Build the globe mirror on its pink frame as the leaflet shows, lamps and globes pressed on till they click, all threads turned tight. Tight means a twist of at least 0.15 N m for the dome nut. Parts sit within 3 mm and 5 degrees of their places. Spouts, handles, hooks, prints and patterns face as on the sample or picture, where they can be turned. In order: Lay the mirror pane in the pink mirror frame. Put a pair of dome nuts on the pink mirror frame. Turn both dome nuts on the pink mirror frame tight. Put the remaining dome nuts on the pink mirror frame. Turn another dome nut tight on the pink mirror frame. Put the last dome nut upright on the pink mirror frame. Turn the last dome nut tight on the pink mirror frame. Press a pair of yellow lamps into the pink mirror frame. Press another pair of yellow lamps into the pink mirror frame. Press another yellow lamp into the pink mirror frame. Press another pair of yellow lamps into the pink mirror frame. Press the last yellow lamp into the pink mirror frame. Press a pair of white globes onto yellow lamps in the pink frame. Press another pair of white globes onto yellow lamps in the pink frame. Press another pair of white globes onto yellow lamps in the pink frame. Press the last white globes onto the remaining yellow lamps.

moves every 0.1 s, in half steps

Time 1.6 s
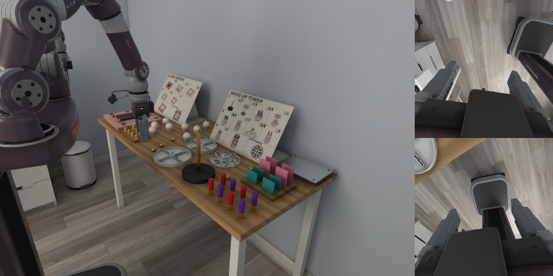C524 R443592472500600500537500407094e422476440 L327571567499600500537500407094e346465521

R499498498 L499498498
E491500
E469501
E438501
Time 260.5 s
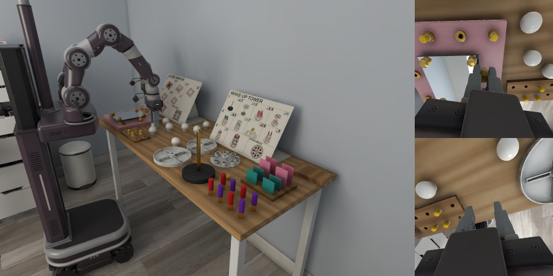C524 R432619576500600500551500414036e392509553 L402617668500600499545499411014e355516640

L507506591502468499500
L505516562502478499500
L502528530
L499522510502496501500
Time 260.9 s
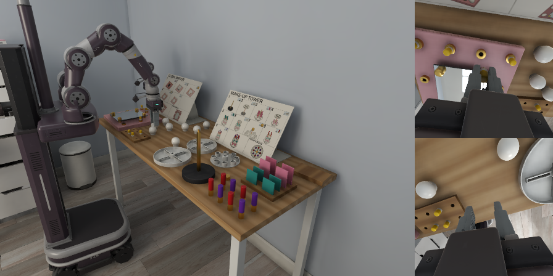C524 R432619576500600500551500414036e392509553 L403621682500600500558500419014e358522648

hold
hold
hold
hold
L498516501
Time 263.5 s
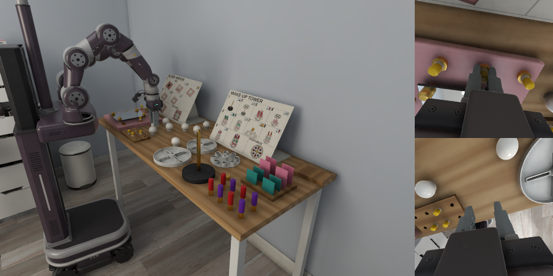C524 R431619576500600500551500414036e392509553 L402639683500600501559500419014e363534653

hold
L499500502
L498500501498500499522
hold
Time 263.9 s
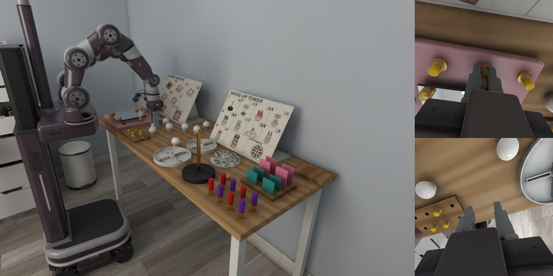C524 R432620576500600500551500414036e392509553 L402639683500600500559500419016e362533652

L498498501500500500500
L496496499
hold
hold
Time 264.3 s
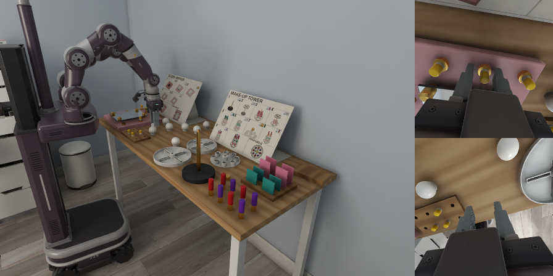C524 R432619576500600500551500414036e392509553 L402639684500600500559500419036e362533653

L499494498
L499474498
L498450493
L496430472500506500500
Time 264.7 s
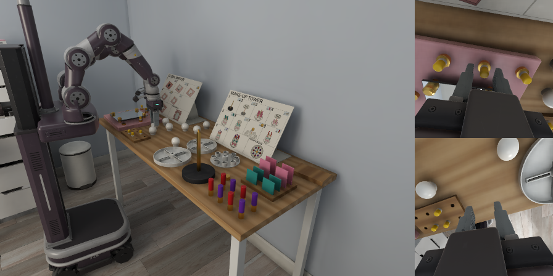C524 R432619576500600500551500414036e392509553 L402634683501600500559500419036e361530651

L493428444500514500500
L491452416500522500500
L489478395500528500500
L487494386499530502500
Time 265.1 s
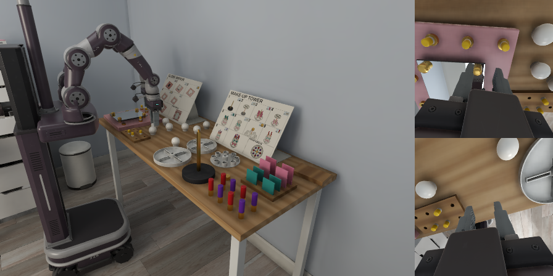C524 R432619576500600500551500414036e392509553 L401624667501600501547500412036e357519641

L488498384499530502500
L488500384498528501500
L487500386498528499500
L486500383498530499500
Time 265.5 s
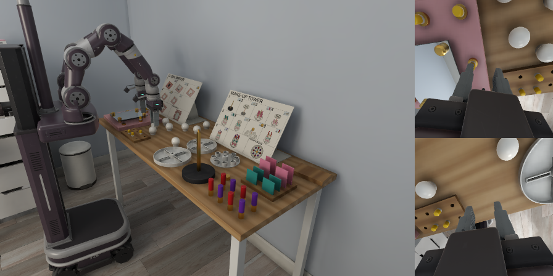C524 R432619576500600500551500414036e392509553 L399624643501600501527501404036e355514628

L488500384498530501500
L488500384498530501500
L487500386498530499500
L485500385498530499500
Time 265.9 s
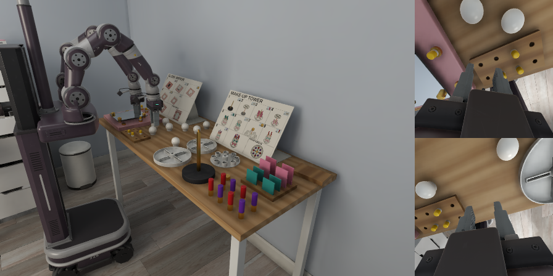C524 R432619576500600500551500414036e392509553 L397624620501600501506501400036e354511615

L487504388498528501500
L490522399498528501500
L491540416498526499500
L494548450498520499500
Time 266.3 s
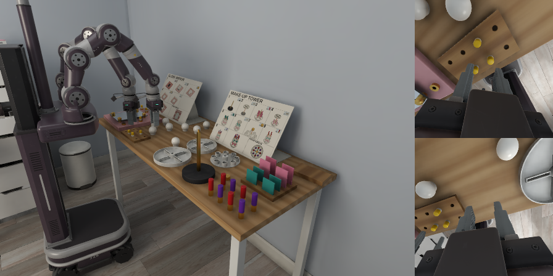C524 R432619576500600500551500414036e392509553 L395627601500600501488501401036e355513604

L495544480498512499500
L497526497
L498508499
hold
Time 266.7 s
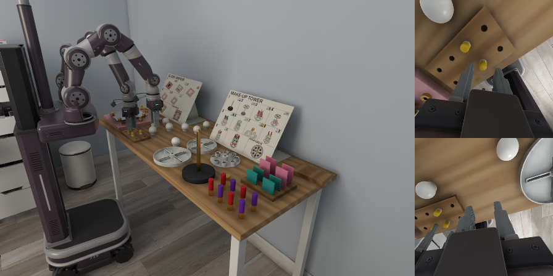C524 R432619576500600500551500414036e392509553 L395634596500600500481500402036e359517603

hold
L498522501
L497544503
L497548503
